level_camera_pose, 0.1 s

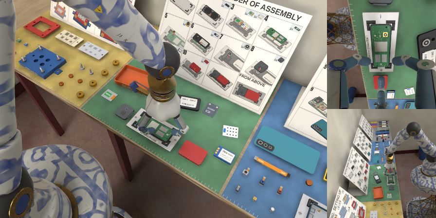R -8 602 378, 0 100 0, 90 0 43, 53, tips 0 -34 135, 30 17 136, -31 17 136. Base. Camera 647, -1 81 59, 100 1 0
R498651345500600500590500543053t500500500i500500500m500500500 B500500500

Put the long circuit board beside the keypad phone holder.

R498652345500600500590500544053t500500501
